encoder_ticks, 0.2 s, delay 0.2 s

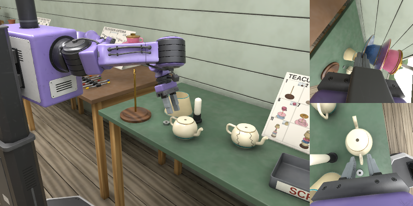R joints 106 65 55 114 -70 -110 4, 436 -375 107, -6 -42 -91, -99 15 0, 34. L joints 89 53 83 96 118 22 -133, 641 100 259, 53 -75 -39, 22 -32 92, 4. Torso joints 696. Base. Camera -457 -942 594, 74 55 -40, 60 -80 0
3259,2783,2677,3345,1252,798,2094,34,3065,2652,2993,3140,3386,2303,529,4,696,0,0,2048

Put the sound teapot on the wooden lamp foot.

3241,2775,2673,3334,1231,823,2086,34,3059,2655,2999,3143,3391,2298,524,0,696,0,0,2048
